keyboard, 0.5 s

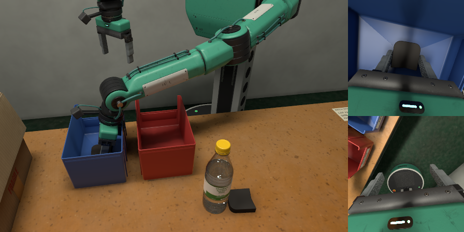R -195 389 843, 0 100 0, -81 0 59, 110. L -221 583 583, -30 95 -4, -17 -1 99, 62. Camera 607, 0 61 79, 100 1 0

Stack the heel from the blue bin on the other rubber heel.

L> r12 x29
